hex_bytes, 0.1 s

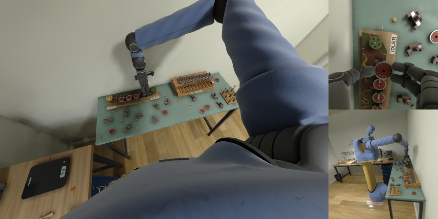R -149 643 591, 1 100 0, 30 0 -95, 36, tips 0 -30 158, 15 29 160, -15 27 160. Base. Head -16 57. Camera 1534, 0 84 54, 100 0 0

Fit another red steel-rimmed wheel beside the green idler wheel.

7B47E38217F87F580CDD2800800800800800800800800800800800800800800
